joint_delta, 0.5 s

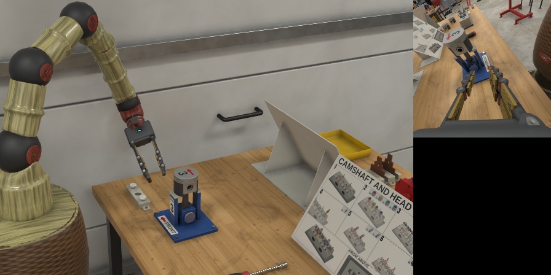R joints -36 22 35 94 -45 74 -4, 469 85 128, 1 -82 -57, -94 19 -28, 37. Torso joints 260. Base. Camera -174 -1505 1092, 42 80 -44, 89 -45 2

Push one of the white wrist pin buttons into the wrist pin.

R522415497552612334417500 B500500500
